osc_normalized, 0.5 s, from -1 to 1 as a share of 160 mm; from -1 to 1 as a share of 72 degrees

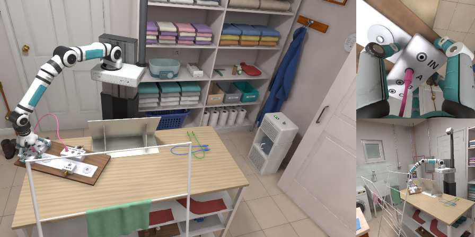R 671 -250 50, -7 0 -100, -37 -93 2, 99, tips 0 -62 147, 69 -22 147, 25 34 147, -40 55 147, -86 -28 146. Base. Camera 1565 613 1096, -82 -5 -57, -15 98 12

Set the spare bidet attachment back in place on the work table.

[0.000, 0.000, 0.000, 0.000, 0.000, 0.000, 0.16, 0.000, 0.165, -0.026, -0.271, 0.091, -0.036, -0.135, -0.195, -0.111, 0.165, -0.223, -0.043, 0.294, 0.099, 0.031, 0.000, 0.000, 0.000]
